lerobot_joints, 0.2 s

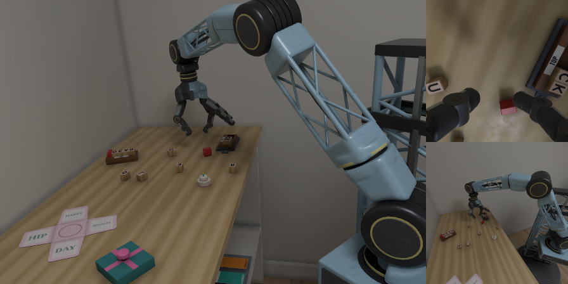R joints 74 34 -24 75 11 75 114, 56 -751 90, -5 2 -100, -85 52 5, 40, tips 0 -33 176, 30 124 157, 0 30 178, -30 125 157. Torso joints 238. Base. Camera 706 290 496, -53 -77 -35, -80 59 -9
{"j1.pos": 74.4, "j2.pos": 33.9, "j3.pos": -24.2, "j4.pos": 74.5, "j5.pos": 10.9, "j6.pos": 75.2, "j7.pos": 113.6, "grip.pos": 26, "thumb_x.pos": 0.0, "thumb_y.pos": -33.1, "thumb_z.pos": 175.8, "index_x.pos": 30.3, "index_y.pos": 124.1, "index_z.pos": 157.0, "middle_x.pos": 0.0, "middle_y.pos": 30.0, "middle_z.pos": 178.1, "ring_x.pos": -30.3, "ring_y.pos": 124.6, "ring_z.pos": 157.0, "t1.pos": 238.3, "forward.pos": 0.0, "left.pos": 0.0, "turn_left.pos": 0.0}

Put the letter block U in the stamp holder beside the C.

{"j1.pos": 73.0, "j2.pos": 36.8, "j3.pos": -21.7, "j4.pos": 69.5, "j5.pos": 11.0, "j6.pos": 76.6, "j7.pos": 109.0, "grip.pos": 26, "thumb_x.pos": 0.0, "thumb_y.pos": -33.2, "thumb_z.pos": 175.7, "index_x.pos": 30.3, "index_y.pos": 124.1, "index_z.pos": 157.5, "middle_x.pos": 0.0, "middle_y.pos": 30.1, "middle_z.pos": 178.0, "ring_x.pos": -30.3, "ring_y.pos": 124.1, "ring_z.pos": 157.9, "t1.pos": 238.3, "forward.pos": 0.0, "left.pos": 0.0, "turn_left.pos": 0.0}
